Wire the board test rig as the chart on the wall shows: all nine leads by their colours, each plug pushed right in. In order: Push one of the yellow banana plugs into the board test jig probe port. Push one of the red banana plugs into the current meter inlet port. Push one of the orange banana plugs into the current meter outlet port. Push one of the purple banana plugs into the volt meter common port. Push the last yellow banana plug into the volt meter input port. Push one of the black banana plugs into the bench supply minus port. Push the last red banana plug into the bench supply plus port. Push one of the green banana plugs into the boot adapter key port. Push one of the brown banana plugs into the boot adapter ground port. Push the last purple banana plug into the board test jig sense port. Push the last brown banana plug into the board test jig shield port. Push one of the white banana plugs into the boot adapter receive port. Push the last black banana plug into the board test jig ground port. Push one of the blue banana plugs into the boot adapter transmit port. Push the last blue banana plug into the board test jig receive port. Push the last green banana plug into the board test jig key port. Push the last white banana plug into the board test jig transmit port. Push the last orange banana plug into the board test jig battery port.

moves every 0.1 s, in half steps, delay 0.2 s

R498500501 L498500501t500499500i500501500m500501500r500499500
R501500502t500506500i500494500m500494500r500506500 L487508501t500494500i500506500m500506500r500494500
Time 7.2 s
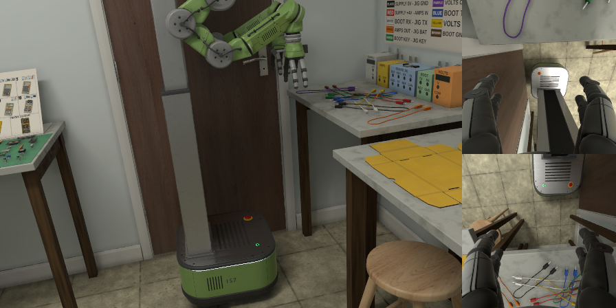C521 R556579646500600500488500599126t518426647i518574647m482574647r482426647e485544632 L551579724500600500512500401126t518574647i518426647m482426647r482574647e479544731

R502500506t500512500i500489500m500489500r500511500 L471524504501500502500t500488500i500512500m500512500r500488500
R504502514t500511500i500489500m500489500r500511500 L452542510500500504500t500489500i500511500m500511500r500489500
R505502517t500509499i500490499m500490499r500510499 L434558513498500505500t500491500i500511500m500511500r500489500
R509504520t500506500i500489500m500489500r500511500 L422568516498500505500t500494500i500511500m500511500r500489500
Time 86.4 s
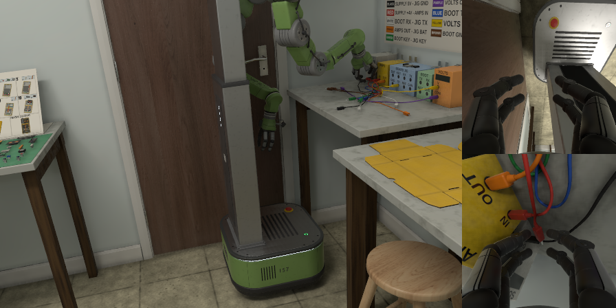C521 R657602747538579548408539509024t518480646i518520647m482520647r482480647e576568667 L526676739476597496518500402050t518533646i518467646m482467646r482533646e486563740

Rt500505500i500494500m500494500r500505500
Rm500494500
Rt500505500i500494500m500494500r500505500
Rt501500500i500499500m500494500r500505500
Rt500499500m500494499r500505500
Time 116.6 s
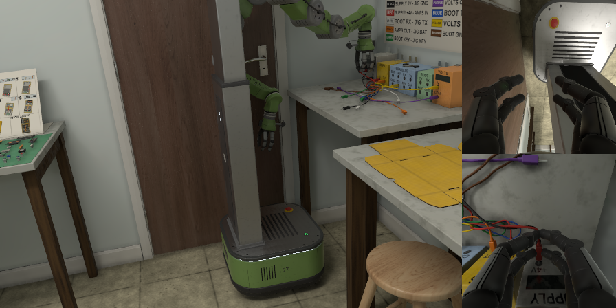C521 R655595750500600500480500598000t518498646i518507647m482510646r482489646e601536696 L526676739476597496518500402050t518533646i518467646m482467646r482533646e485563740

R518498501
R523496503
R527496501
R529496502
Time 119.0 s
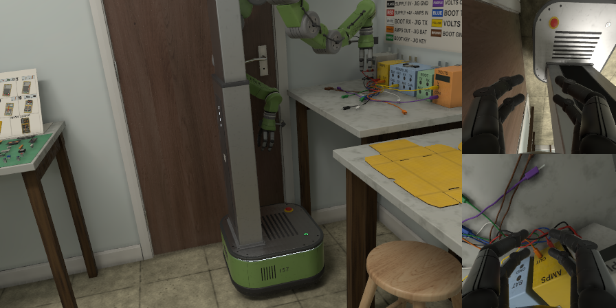C521 R652589732501600501534499594032t518476647i518524647m482523647r482476647e596550684 L526676739476597495518500402050t518533646i518467646m482467646r482533646e485563740

R463510400497590503500
R462510399497590503500
R462510399498588501500
R463510400498588501500
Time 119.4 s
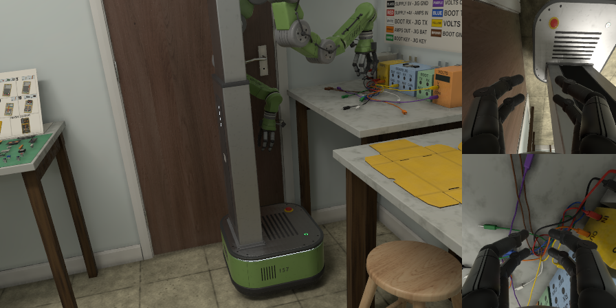C521 R645591712501600501584499554031t518477647i518523647m482523647r482476647e586557670 L526676739476597495518500402050t518533646i518467646m482467646r482533646e485563740

R466512401499590503500
R469522409499590503500
R473536422498586501500
R482542453496568502500
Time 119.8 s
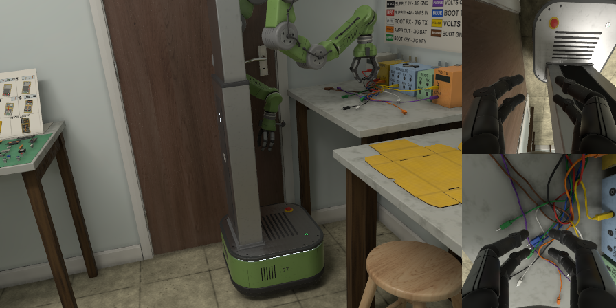C521 R637593689501600501599500485031t518477647i518523647m482523647r482476647e574559657 L526676739476597496518500402050t518533646i518467646m482467646r482533646e485563740

R492540482499546503500
R499526498498524501500
hold
hold
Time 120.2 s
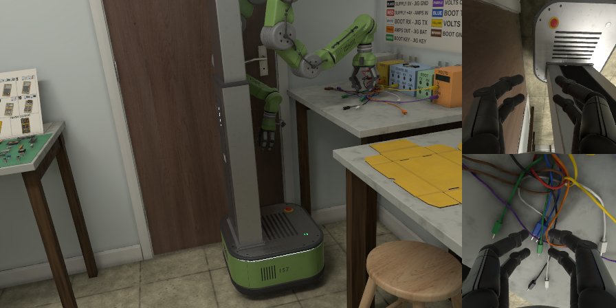C521 R633601681500600501584500446031t518477647i518523647m482523647r482476647e568566652 L526676739476597496518500402050t518533646i518467646m482467646r482533646e485563740

hold
R492502491515490494500t500503500i500497500m500496500r500504500
R486504482529482485500t500505500i500495500m500494500r500506500
R483504477536478482500t500505500i500495500
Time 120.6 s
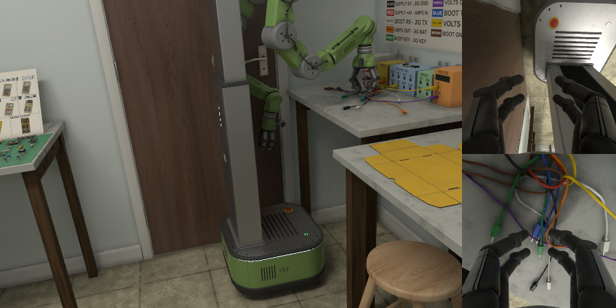C521 R634602681501600501583500444030t518477647i518523647m482523647r482477647e568567652 L526676739476597496518500402050t518533646i518467646m482467646r482533646e485563740

R484502479536478482500t500504499i500494498m500494498r500507498
R485502480536478482500t500511496i500484494m500484493r500517493
R488504481534480483500t500501500i500499500m500500501r500501500
R492514491521486489500m500505502r500495502
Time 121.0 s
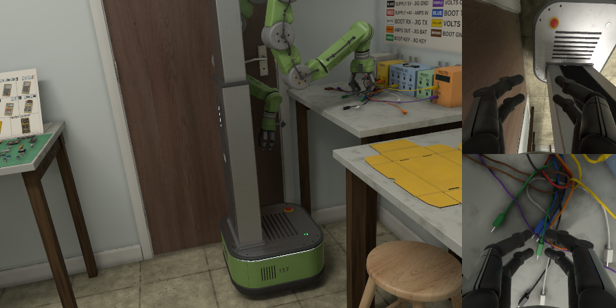C521 R631603677511596527591501458017t518483646i518516646m482515646r482485646e557574646 L526676739476597496518500402050t518533646i518467646m482467646r482533646e485563740

R497522499i500507503
R500524500502500499500
R500520500m500501500
hold
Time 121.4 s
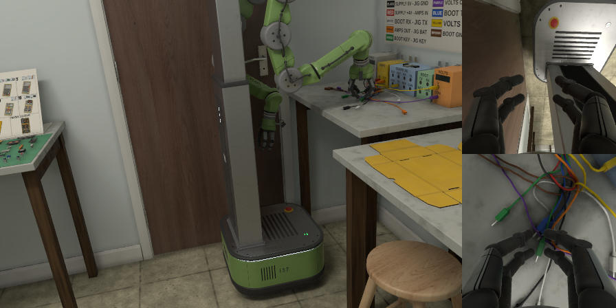C521 R629606676514591540594500466017t518484646i518516646m482517646r482484647e549576644 L526676739476597496518500402050t518533646i518467646m482467646r482533646e485563740

R498504501
hold
hold
hold
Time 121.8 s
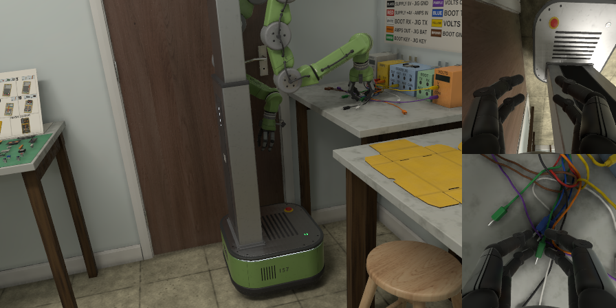C521 R630608676515590540594500465017t518483646i518517646m482517646r482483647e548576644 L526676739476597496518500402050t518533646i518467646m482467646r482533646e485563740

hold
hold
R500500500
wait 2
Rt500504500i500495500m500495500r500505500
hold
Rt500504500i500495500m500495500r500505500
Rt500504500i500495500m500498500
Rt500504500i500495500m500500499r500501500
Rt500504500i500495500m500500499
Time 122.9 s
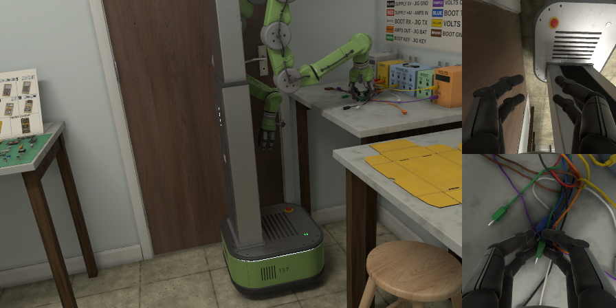C521 R629608676515590540594500465009t518487646i518512647m482514647r482486647e548576644 L526676739476597496518500402050t518533646i518467646m482467646r482533646e485563740

Rt500504500i500495500r500500499
Rt500504500i500496500
Rt500502499i500495498m500495499r500507498
Rt500511494i500482490m500482492r500520491
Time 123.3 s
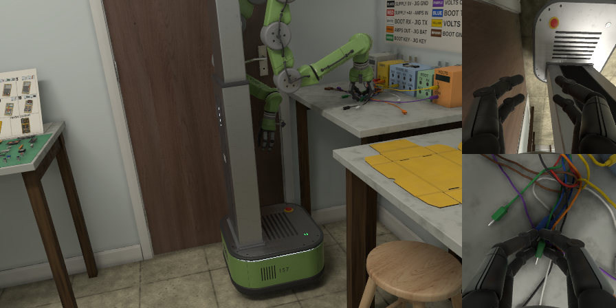C521 R629608676515590540594500465000t518492646i518507647m482514646r482486647e548576644 L526676739476597496518500402050t518533646i518467646m482467646r482533646e485563740

Rt500505497i500490495m500490497r500512496
Rt500501499i500497498m500496499r500504499
hold
Ri500498498
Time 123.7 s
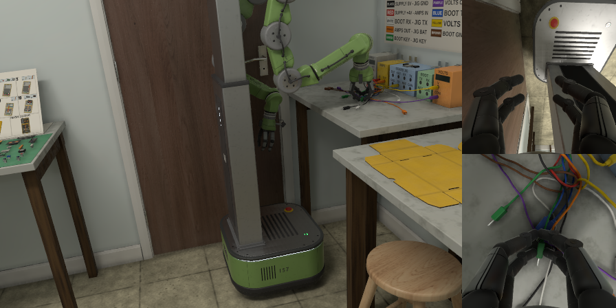C521 R629608676515590540594500465000t518494646i518505646m482513646r482490646e548576644 L526676739476597496518500402050t518533646i518467646m482467646r482533646e485563740

hold
Ri500497499
R496498495
R488494488i500496499
R480494480
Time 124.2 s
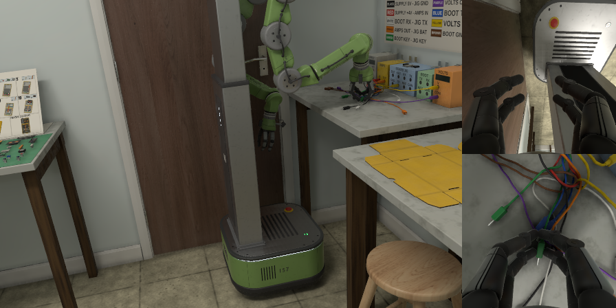C521 R629608676515590540594500465000t518493646i518506646m482514647r482489646e548576644 L526676739476597496518500402050t518533646i518467646m482467646r482533646e485563740

R473498473
R469500470
R474504474
R483504481
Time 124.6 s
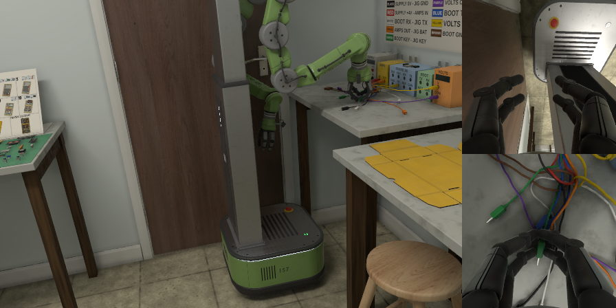C521 R626607672515590540594500465000t518493646i518506646m482514647r482489646e544576644 L526676739476597496518500402050t518533646i518467646m482467646r482533646e485563740

R492502491
hold
hold
hold
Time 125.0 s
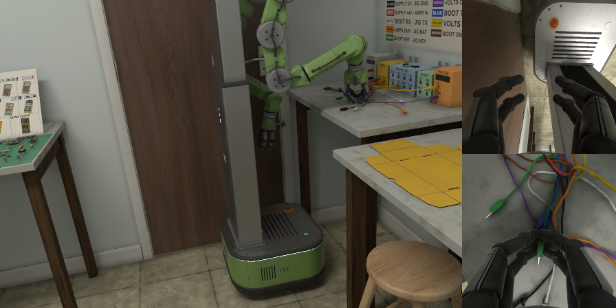C521 R622608668515590540594500465000t518493646i518506646m482514647r482489646e540576644 L526676739476597496518500402050t518533646i518467646m482467646r482533646e485563740

Rt500500499i500499499m500497499r500503499
Rt500493500i500507500m500502499r500496499
Rt500487501i500515501m500508500r500490500
Rt500486501i500516501m500509500r500489500
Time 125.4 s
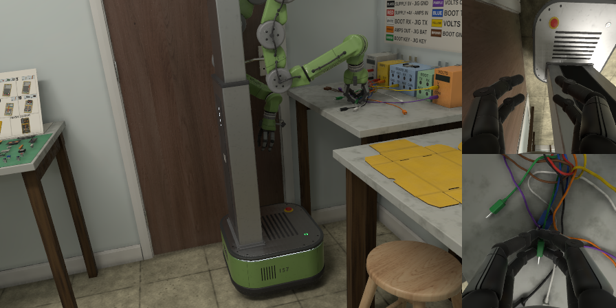C521 R622608668515590540594500465000t518492646i518506646m482514647r482489647e540576644 L526676739476597496518500402050t518533646i518467646m482467646r482533646e485563740

hold
Rm500503500
hold
hold
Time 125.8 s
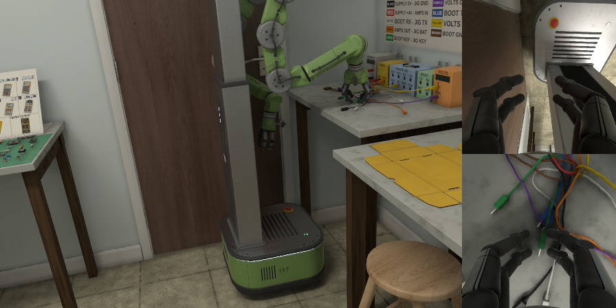C521 R622608668515590540594500465027t518478647i518521647m482522647r482478646e540576644 L526676739476597496518500402050t518533646i518467646m482467646r482533646e485563740

R500492500
R500480500
R503480501493506503500
R504490505482516510500
R508498508476522515500
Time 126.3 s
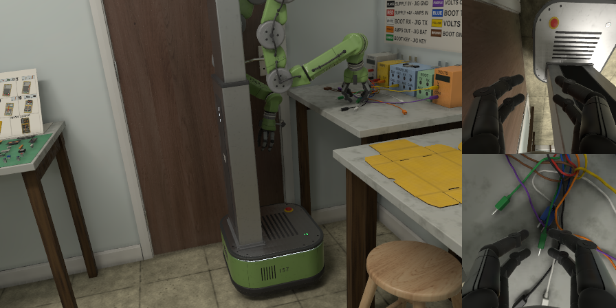C521 R622606668515590540594500465030t518477647i518523647m482523647r482477646e540575644 L526676739476597496518500402050t518533646i518467646m482467646r482533646e485563740

R508500508474524516500
R509500507474524516500
R509500507474524516500
R507500506474522516500
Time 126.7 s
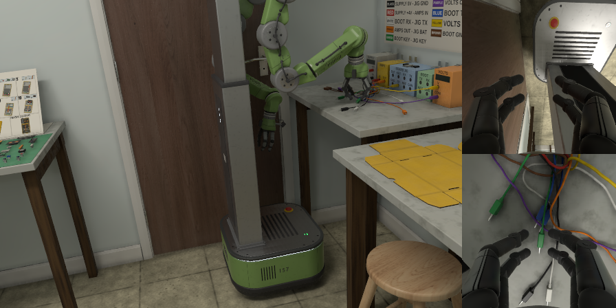C521 R623605669511596524588502452030t518477647i518523647m482523647r482477646e546575644 L526676739476597496518500402050t518533646i518467646m482467646r482533646e485563740

R507500506474522516500
R506500504481518511500
hold
hold
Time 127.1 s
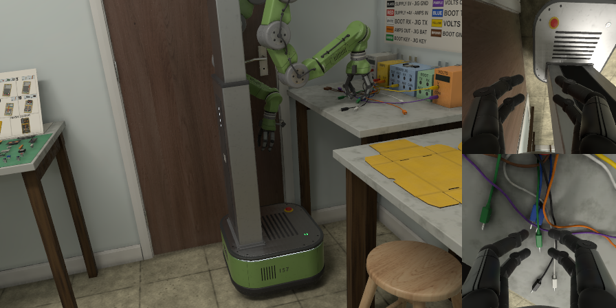C521 R624605670502600504578501438030t518477647i518523647m482523647r482477646e555572646 L526676739476597496518500402050t518533646i518467646m482467646r482533646e485563740

hold
R491498489500490500500t500503500i500496500m500497500r500503500
R483502481500482500500t500505500i500495500m500495500r500505500
R485514485500486500500t500505500i500495500m500495500
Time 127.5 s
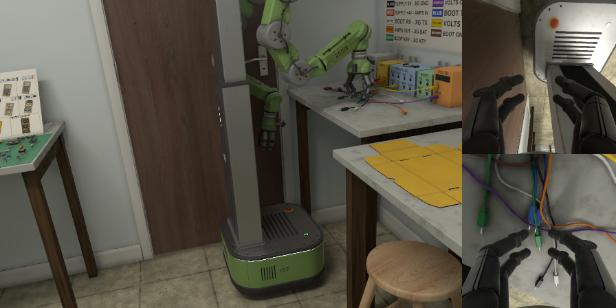C521 R625605670500600500576500435030t518477647i518523647m482523647r482477646e557571647 L526676739476597496518500402050t518533646i518467646m482467646r482533646e485563740

R492526492500494500500t500503499i500496499m500496499r500504499
R500524500t500511496i500484494m500485494r500515494
R503518503t500502499i500496499m500496499r500503499
R509508511t500507498i500490496m500490497r500509497
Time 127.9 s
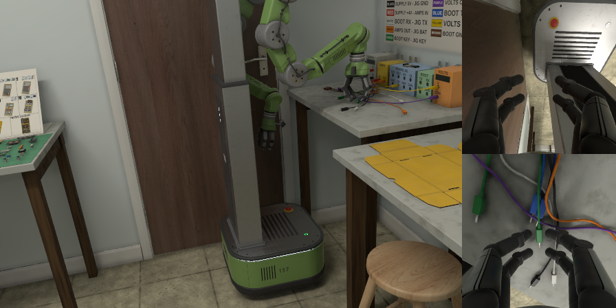C521 R622607667500600500581500442021t518482646i518518647m482518647r482481646e553572645 L526676739476597496518500402050t518533646i518467646m482467646r482533646e485563740

R513504520t500496502i500507502m500507503r500493503
R518500527i500508503r500494503
R519500529t500495502i500509503
R521500528i500506502
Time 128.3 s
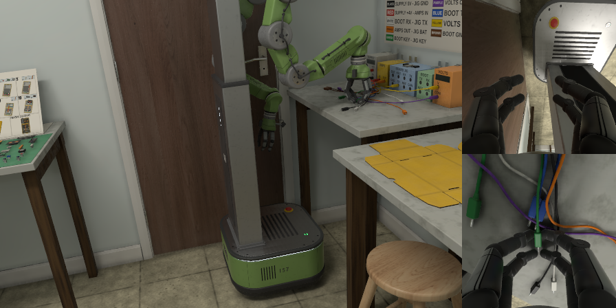C521 R624610669500600500581500442010t518486645i518512645m482509644r482490644e555573646 L526676739476597496518500402050t518533646i518467646m482467646r482533646e485563740

R517500525t500499501
R507500512
R498502496i500502501
Rt501501500i500501501
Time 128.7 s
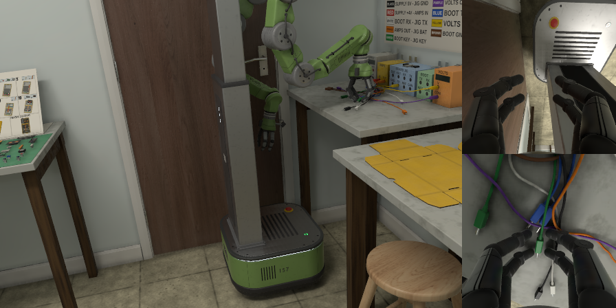C521 R628610675500600500581500442022t518482647i518519647m482517646r482483647e561573648 L526676739476597496518500402050t518533646i518467646m482467646r482533646e485563740

R496502495
Ri500500501
Rt500501499i500499500
Rt499504499i500496499m500498500r500503500
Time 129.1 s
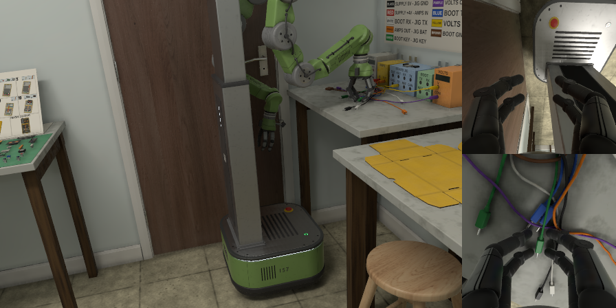C521 R628610675500600500581500442021t519482647i518519647m482517646r482483647e560573648 L526676739476597496518500402050t518533646i518467646m482467646r482533646e485563740

R500502500t499506499i500493499m500496500r500505500
R501502502t500505500m500496500r500505500
R501502502t500504500i500494500m500496500r500505500
Rt500499500i500494500m500498500r500502500
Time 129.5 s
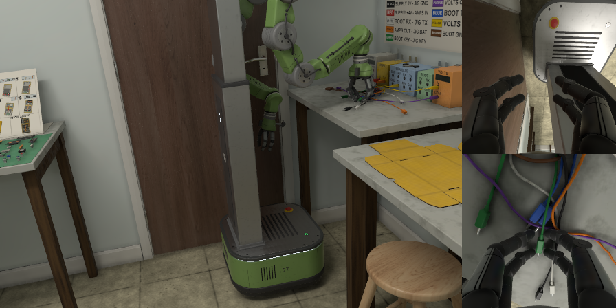C521 R628610675500600500581500442015t518486646i518517647m482515646r482485647e560573648 L526676739476597496518500402050t518533646i518467646m482467646r482533646e485563740

Ri500494500m500501500r500500499
Ri500493499r500500499
R500500500i500493499
R497496499i500493499
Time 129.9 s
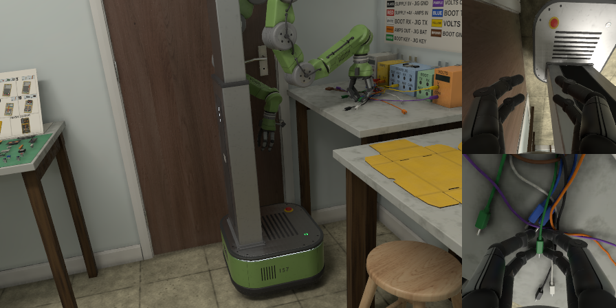C521 R628610675500600500581500442008t518488646i518512647m482514647r482487647e561573648 L526676739476597496518500402050t518533646i518467646m482467646r482533646e485563740

R492492492i500494500r500499500
R487490484i500494500m500499500
R478494475i500498499r500501500
R472498471t500509497i500487493m500486495r500513495
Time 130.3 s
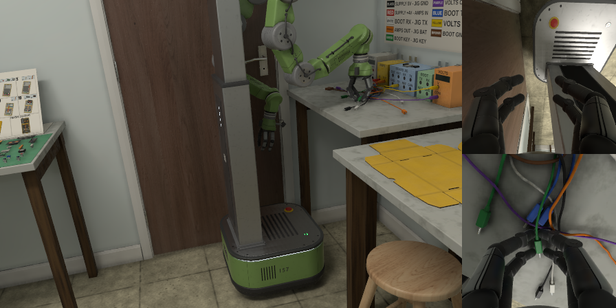C521 R627609674500600500581500442002t518487646i518505647m482515647r482487646e560573648 L526676739476597496518500402050t518533646i518467646m482467646r482533646e485563740

R472504471t500520490i500473482m500472485r500528485
R478508475t500528484i500462470m500461474r500539474
R487508486m500462474r500539473
R495508493r500539474
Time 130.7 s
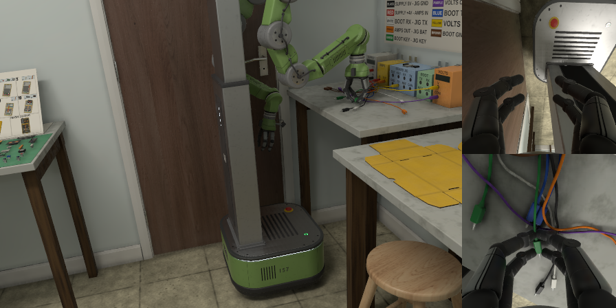C521 R622609668500600500581500442000t518491645i518501645m482511645r482489646e554573646 L526676739476597496518500402050t518533646i518467646m482467646r482533646e485563740

Rm500463475
hold
hold
hold
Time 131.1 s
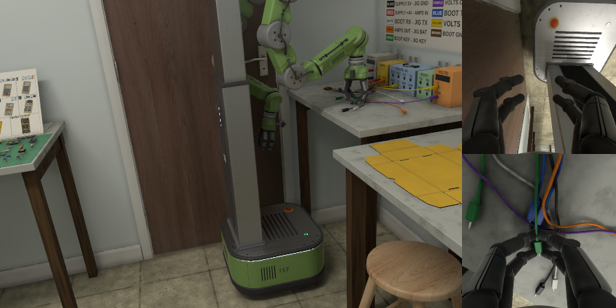C521 R621610667500600500581500442000t518492645i518501645m482511645r482489645e552574645 L526676739476597496518500402050t518533646i518467646m482467646r482533646e485563740

hold
hold
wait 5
R493498494
R486494489
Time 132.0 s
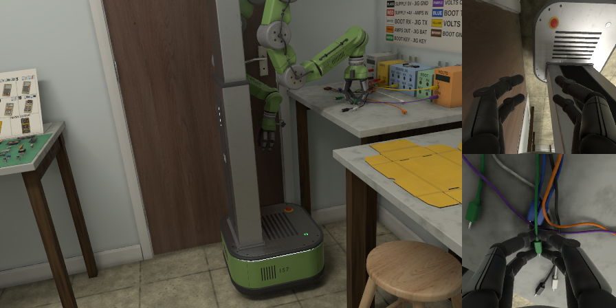C521 R621610667500600500581500442000t518492645i518501645m482511645r482489645e552574645 L526676739476597496518500402050t518533646i518467646m482467646r482533646e485563740

R479494483
R476494480
R473496479
R476498480
